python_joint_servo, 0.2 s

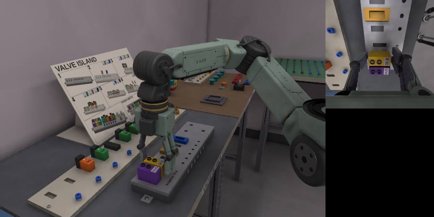R joints 55 114 -74 121 -61 90 159, 594 79 62, 0 0 -100, -100 0 0, 63. Torso joints 576. Base. Camera 333 535 425, 43 -82 -38, -89 -46 -2
arm.servo_j([0.963, 1.989, -1.290, 2.117, -1.073, 1.575, 2.784])
arm.gripper.move(0.063)
torso.move(0.576)
base.move(0.000, 0.000, 0.000)

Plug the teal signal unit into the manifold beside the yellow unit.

arm.servo_j([0.966, 2.004, -1.266, 2.098, -1.048, 1.593, 2.775])
